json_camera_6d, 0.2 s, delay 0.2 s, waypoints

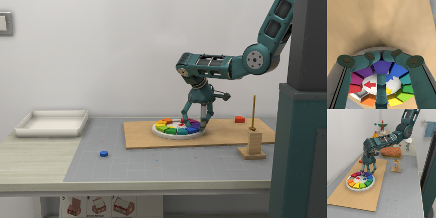R 133 62 1448, -2 96 28, -80 16 -58, 27, tips 0 -12 152, 10 6 152, -36 21 153. Base. Camera 497, 1 -96 -28
{"arm": {"position": [0.133, 0.062, 1.448], "rotation": [0.605, 0.229, -0.762, -0.796, 0.156, -0.585], "gripper": 0.027, "thumb": [0.000, -0.012, 0.152], "index": [0.010, 0.006, 0.152], "middle": [-0.036, 0.021, 0.153]}, "base": [0.000, 0.000, 0.000]}

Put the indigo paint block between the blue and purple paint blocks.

{"arm": {"position": [0.134, 0.062, 1.448], "rotation": [0.607, 0.231, -0.761, -0.795, 0.157, -0.586], "gripper": 0.040, "thumb": [0.000, -0.016, 0.151], "index": [0.014, 0.008, 0.152], "middle": [-0.046, 0.026, 0.154]}, "base": [0.000, 0.000, 0.000]}
